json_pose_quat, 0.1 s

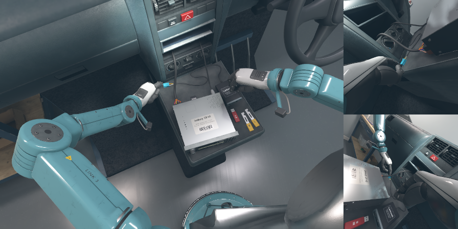R 517 5 117, 17 26 -95, 51 80 31, 0, tips 14 48 122, 22 49 125, 7 50 125. L 568 299 -3, 27 -5 -96, -85 46 -26, 0, tips 32 -78 95, 28 -110 121, 5 -40 64. Base. Camera 159 179 804, 38 5 -93, -4 -100 -7
{"right": {"position": [0.517, 0.005, 0.117], "rotation": [0.043, 0.276, 0.948, 0.151], "gripper": 0.000, "thumb": [0.014, 0.048, 0.122], "index": [0.022, 0.049, 0.125], "middle": [0.007, 0.050, 0.125]}, "left": {"position": [0.568, 0.299, -0.003], "rotation": [0.106, -0.510, 0.849, -0.091], "gripper": 0.000, "thumb": [0.032, -0.078, 0.095], "index": [0.028, -0.110, 0.121], "middle": [0.005, -0.040, 0.064]}, "base": [0.000, 0.000, 0.000]}

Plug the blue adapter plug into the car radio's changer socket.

{"right": {"thumb": [0.019, 0.072, 0.109], "index": [0.019, 0.029, 0.115], "middle": [0.005, 0.040, 0.119]}, "left": {"position": [0.566, 0.294, -0.003], "index": [0.029, -0.110, 0.121]}}
